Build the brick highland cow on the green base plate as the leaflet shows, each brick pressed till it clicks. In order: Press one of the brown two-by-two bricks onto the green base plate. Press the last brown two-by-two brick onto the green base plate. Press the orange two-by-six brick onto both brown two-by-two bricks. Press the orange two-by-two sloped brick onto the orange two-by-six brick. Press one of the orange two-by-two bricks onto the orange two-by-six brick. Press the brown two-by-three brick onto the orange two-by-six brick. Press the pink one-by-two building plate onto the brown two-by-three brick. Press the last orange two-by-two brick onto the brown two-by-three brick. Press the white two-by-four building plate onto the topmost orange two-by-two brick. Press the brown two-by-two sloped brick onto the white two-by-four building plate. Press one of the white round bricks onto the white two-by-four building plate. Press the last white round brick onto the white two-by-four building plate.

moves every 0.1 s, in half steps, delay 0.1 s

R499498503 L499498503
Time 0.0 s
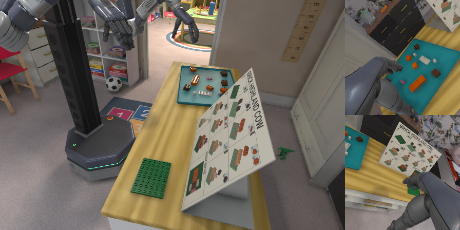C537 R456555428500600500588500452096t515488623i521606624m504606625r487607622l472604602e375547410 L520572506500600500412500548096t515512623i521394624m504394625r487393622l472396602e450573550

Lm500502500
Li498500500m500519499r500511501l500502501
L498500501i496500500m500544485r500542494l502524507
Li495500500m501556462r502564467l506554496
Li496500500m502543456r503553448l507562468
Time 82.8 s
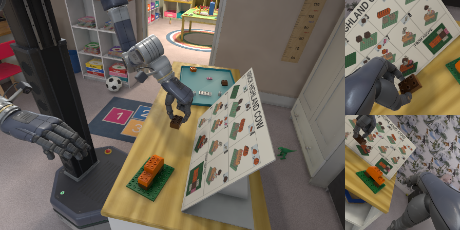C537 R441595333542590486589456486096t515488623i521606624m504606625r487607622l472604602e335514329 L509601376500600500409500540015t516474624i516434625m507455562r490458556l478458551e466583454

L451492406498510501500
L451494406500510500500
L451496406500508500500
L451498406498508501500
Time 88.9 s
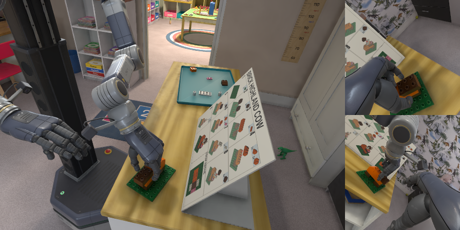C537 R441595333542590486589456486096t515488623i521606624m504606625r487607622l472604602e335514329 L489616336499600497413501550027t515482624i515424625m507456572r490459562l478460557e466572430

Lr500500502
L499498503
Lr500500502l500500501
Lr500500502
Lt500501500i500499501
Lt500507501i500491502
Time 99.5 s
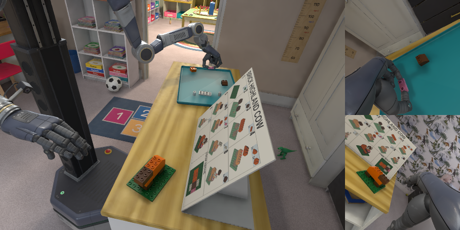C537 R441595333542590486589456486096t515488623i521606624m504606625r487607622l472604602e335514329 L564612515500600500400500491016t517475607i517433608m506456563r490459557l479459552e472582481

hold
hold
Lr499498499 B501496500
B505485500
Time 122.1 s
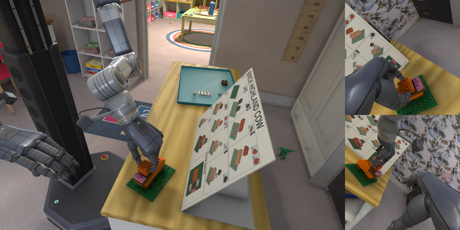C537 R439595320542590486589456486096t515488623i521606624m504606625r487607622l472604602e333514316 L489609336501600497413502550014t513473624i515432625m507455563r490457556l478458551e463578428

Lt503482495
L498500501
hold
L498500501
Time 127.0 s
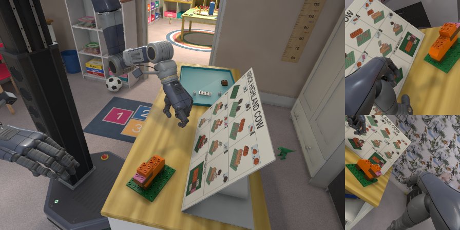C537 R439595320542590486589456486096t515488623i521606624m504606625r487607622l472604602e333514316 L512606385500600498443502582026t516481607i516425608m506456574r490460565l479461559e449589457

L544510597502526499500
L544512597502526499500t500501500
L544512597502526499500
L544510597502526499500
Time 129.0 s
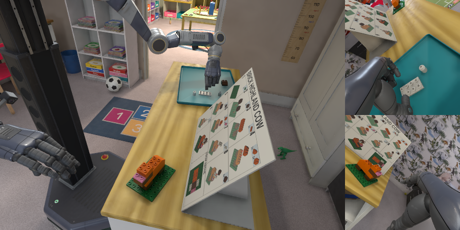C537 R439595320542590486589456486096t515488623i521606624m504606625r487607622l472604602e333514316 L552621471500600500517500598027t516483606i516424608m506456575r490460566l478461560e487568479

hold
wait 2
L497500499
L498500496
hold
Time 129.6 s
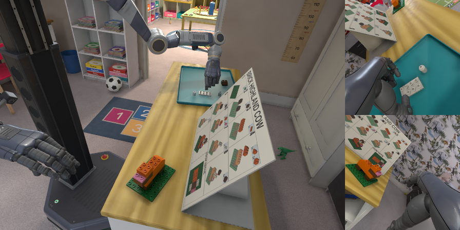C537 R439595320542590486589456486096t515488623i521606624m504606625r487607622l472604602e333514316 L552621471501600500517500598027t516483606i516424608m506456575r490460566l478461560e487569479

L498498501
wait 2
L498520501
L500538500
L500540500
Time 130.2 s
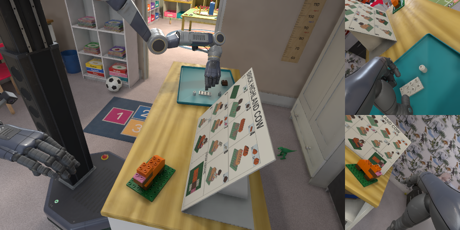C537 R439595320542590486589456486096t515488623i521606624m504606625r487607622l472604602e333514316 L552624471500600500517500599027t516483606i516424608m506456575r490460566l478461560e488568479

L501534502
L498528501
L498520501
L498512501
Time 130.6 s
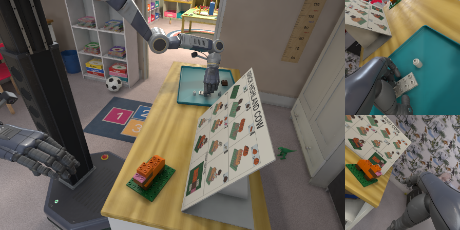C537 R439595320542590486589456486096t515488623i521606624m504606625r487607622l472604602e333514316 L552631471500600500517500598027t516483606i516424608m506456575r490460566l478461560e489567478

hold
hold
hold
L498502501
L498500501t500496500i500504501
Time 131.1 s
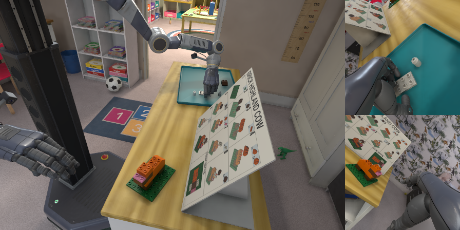C537 R439595320542590486589456486096t515488623i521606624m504606625r487607622l472604602e333514316 L552632471501600500517500598027t516483606i516424607m506456575r490460566l478461560e489567478

Lt501495500
Li501505500
Li501505500
Lt500498500i500505500
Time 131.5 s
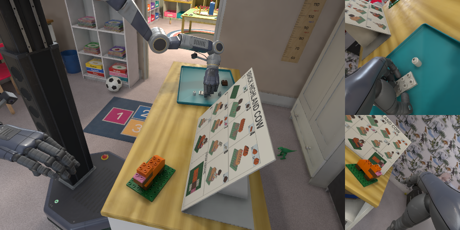C537 R439595320542590486589456486096t515488623i521606624m504606625r487607622l472604602e333514316 L552632471501600500517500598020t517478606i517429607m506456575r490460566l478461560e489567478

Li500505501
Lt499504500i500504501
Lt500503500i500500501
L498500501t500497499i500502499m500500499r500500499l501500499
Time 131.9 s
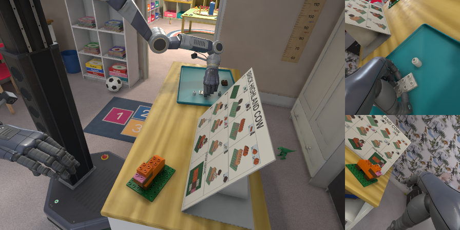C537 R439595320542590486589456486096t515488623i521606624m504606625r487607622l472604602e333514316 L552631471501600500517500598020t516480606i517434608m506456575r490460566l478461560e489567478

Lt501490498i501506497m500500497r500500497l501500497
Lt501488497i502509496
Lt501491498m500500497r500500497
Lt501490497i502509496m500500497r500500497l501499497
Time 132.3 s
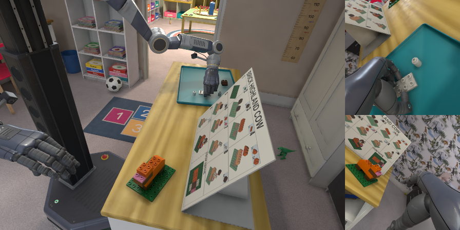C537 R439595320542590486589456486096t515488623i521606624m504606625r487607622l472604602e333514316 L552632471501600500517500598016t517476606i518434607m506456572r490460563l479461557e489568478

Lm500500497r500500497
Li501510496m500500497r500500497
Lm500500497r500500497l500500498
hold
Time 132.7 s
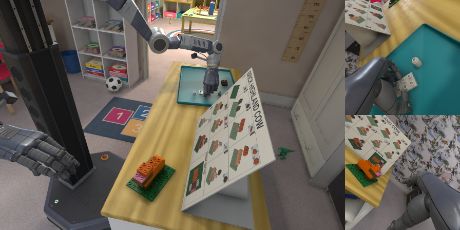C537 R439595320542590486589456486096t515488623i521606624m504606625r487607622l472604602e333514316 L552631471501600500517500598015t517475607i518433608m506456568r490460560l479460554e489568478

L498498501m500500497r500499497l500500498
L498488501
L498472501m500500497l500499498
L496452495498498501500
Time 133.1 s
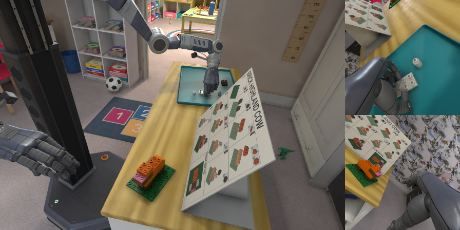C537 R439595320542590486589456486096t515488623i521606624m504606625r487607622l472604602e333514316 L552629471501600500517500598015t517475607i517433608m506456565r490459557l479460552e488568478

L492438486498496501500m500499498r499499499
L482438462500490500500
L468446435500484500500r499499499l500499500
L457462416500480500500
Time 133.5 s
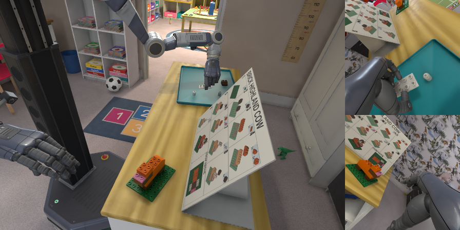C537 R439595320542590486589456486096t515488623i521606624m504606625r487607622l472604602e333514316 L548616463501600500510500600016t517475607i517433608m506455563r490459557l478459551e481575474

L454476409500478500500
L454484404500478500500r500498499
L454488404498478501500
L455490406498478501500
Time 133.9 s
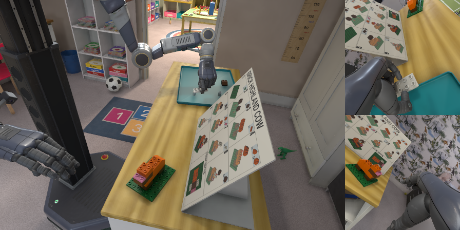C537 R439595320542590486589456486096t515488623i521606624m504606625r487607622l472604602e333514316 L538612441501600500493500600016t517475607i517433608m506455563r490457556l478458551e468583465

L455490406500478500500
L455490406500476500500
L455488406498480501500
L455488406498496501500
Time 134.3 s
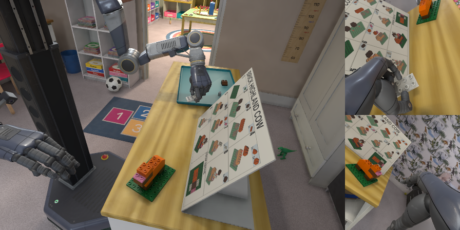C537 R439595320542590486589456486096t515488623i521606624m504606625r487607622l472604602e333514316 L529609420501600501477500597016t517475607i517433608m506455563r490457556l478458551e457587460

L453490407500514500500
L455490406500524500500
L455488406500526500500
L456488408497526499500e525492492
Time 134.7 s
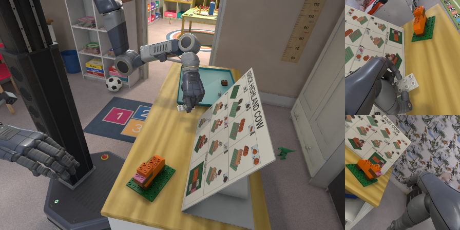C537 R439595320542590486589456486096t515488623i521606624m504606625r487607622l472604602e333514316 L519607399501600501491499600016t517475607i517433608m506455563r490457556l478458551e458587457

L454490409497526499500
L454488409500526500500
L455488406500526500500
L455488406498526501500
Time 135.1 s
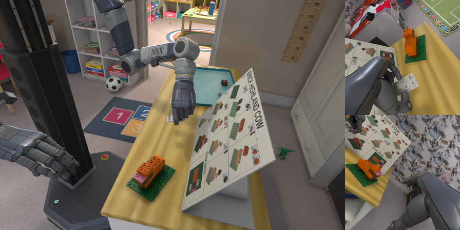C537 R439595320542590486589456486096t515488623i521606624m504606625r487607622l472604602e333514316 L509605378501600501511499599016t517475607i517433608m506455563r490457556l478458551e466584452

L454488409498526501500t499492496
L456488408497526499500
L454488409497526499500
L454490409500526500500
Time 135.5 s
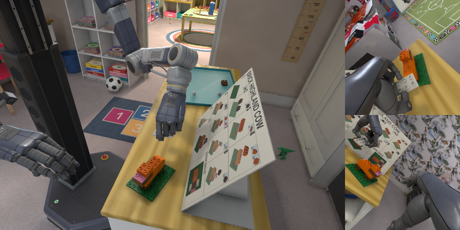C537 R439595320542590486589456486096t515488623i521606624m504606625r487607622l472604602e333514316 L499603356501600501531499595016t517475607i517433608m506455563r490457556l478458551e474579442

L457492410500526500500
L460500417497524499500
L466512432497520499500
L477524457498512501500
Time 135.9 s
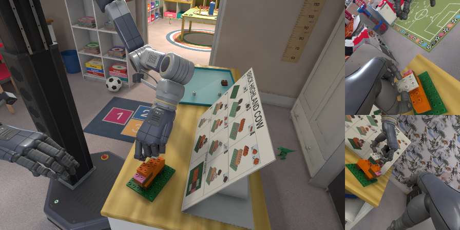C537 R439595320542590486589456486096t515488623i521606624m504606625r487607622l472604602e333514316 L490603338502600501548498588016t517475607i517433608m506455563r490457556l478458551e478570428

L489530481498506501500
L498520494
hold
hold
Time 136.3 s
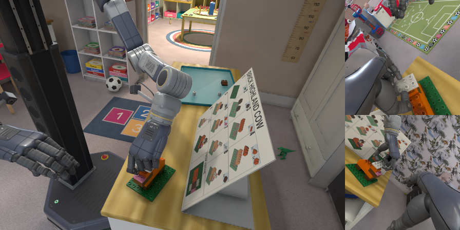C537 R439595320542590486589456486096t515488623i521606624m504606625r487607622l472604602e333514316 L489608334501600500551499586016t517475607i517433608m506455563r490457556l478458551e478570426

L499500503
hold
L501502502508500508500
L502504504513502516500
L503504501515502520500
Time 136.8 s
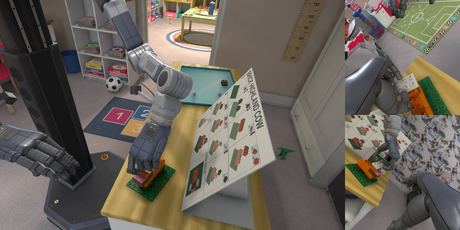C537 R439595320542590486589456486096t515488623i521606624m504606625r487607622l472604602e333514316 L489608334497600504551498586016t517475607i517433608m506455563r490457556l478458551e479567423

L501504502514502518500
L501502502508500509500
L499500503503500503500
hold
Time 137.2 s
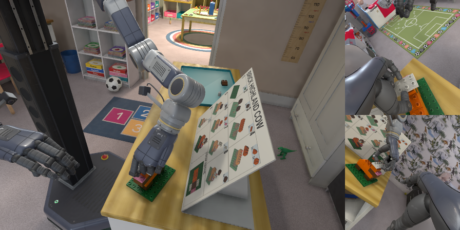C537 R439595320542590486589456486096t515488623i521606624m504606625r487607622l472604602e333514316 L489609335487598513552496586016t517475607i517433608m506455563r490457556l478458551e480562418

hold
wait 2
L500498504
L501498506
hold
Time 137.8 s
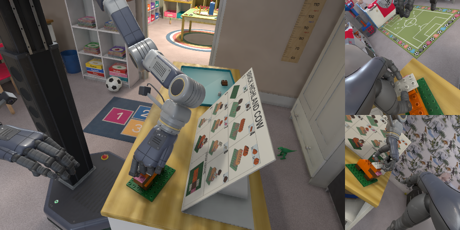C537 R439595320542590486589456486096t515488623i521606624m504606625r487607622l472604602e333514316 L489609335487598513552496585016t517475607i517433608m506455563r490457556l478458551e480563419

hold
hold
L496500502
L496500500
L497502499
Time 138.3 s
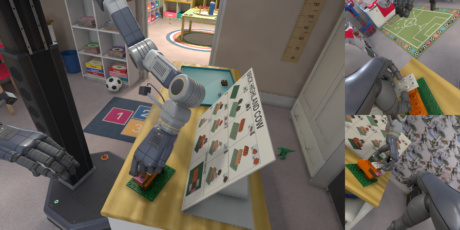C537 R439595320542590486589456486096t515488623i521606624m504606625r487607622l472604602e333514316 L488609335487598513552495585016t517475607i517433608m506455563r490457556l478458551e480563419

L500502500
L499504503
L500504504
hold
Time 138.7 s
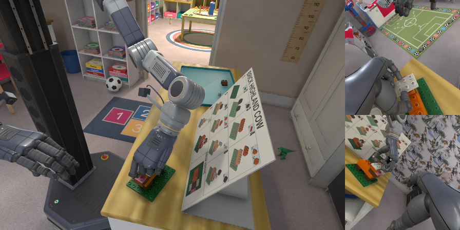C537 R439595320542590486589456486096t515488623i521606624m504606625r487607622l472604602e333514316 L488610335487598513552496585016t517475607i517433608m506455563r490457556l478458551e480563418

hold
L499498503
L500496504
L500496504498500501500
L502498504
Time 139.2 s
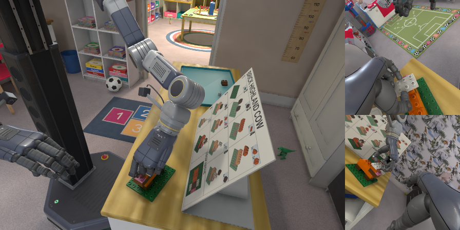C537 R439595320542590486589456486096t515488623i521606624m504606625r487607622l472604602e333514316 L489610335487598513552496585016t517475607i517433608m506455563r490457556l478458551e480563419

L501500502498500501500
L499502503
L499504503
L499502503
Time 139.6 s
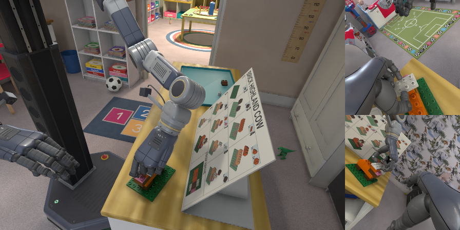C537 R439595320542590486589456486096t515488623i521606624m504606625r487607622l472604602e333514316 L489610335486598512552497585016t517475607i517433608m506455563r490457556l478458551e480563419

hold
hold
L499506503t499489495i502513494
L499510503
L499514503
